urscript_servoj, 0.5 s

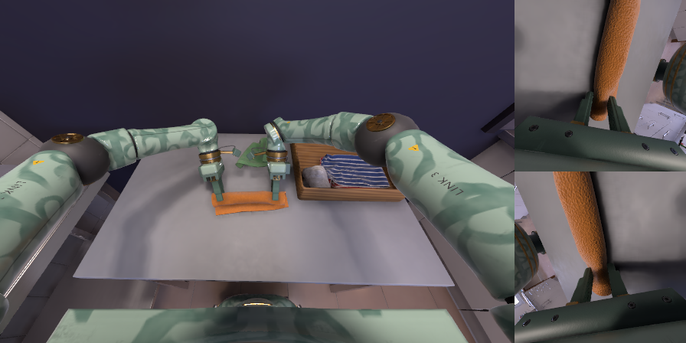R joints 91 1 -126 50 -77 103 -85, 453 -60 824, -58 1 -81, 81 1 -58, 27. L joints 83 21 -103 64 150 -106 -14, 450 126 825, -57 -18 -80, -81 -2 58, 27. Torso joints 310. Base. Head 0 52. Camera 152 0 1338, 62 0 -79, 0 -100 0
servoj([1.5956, 0.0152, -2.1949, 0.8693, -1.3489, 1.7973, -1.4848]) # right
rq_move(192) # right
servoj([1.4506, 0.3737, -1.7921, 1.1136, 2.6219, -1.8458, -0.2516]) # left
rq_move(193) # left
set_torso([0.310])
set_base([0.000, 0.000, 0.0000])
set_head([0.0003, 0.9076])

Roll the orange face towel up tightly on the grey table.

servoj([1.5895, 0.0100, -2.1973, 0.8601, -1.3484, 1.8043, -1.4915]) # right
rq_move(204) # right
servoj([1.4426, 0.3723, -1.7927, 1.1110, 2.6263, -1.8474, -0.2533]) # left
rq_move(208) # left
set_base([0.000, 0.000, 0.0001])
set_head([0.0021, 0.9068])
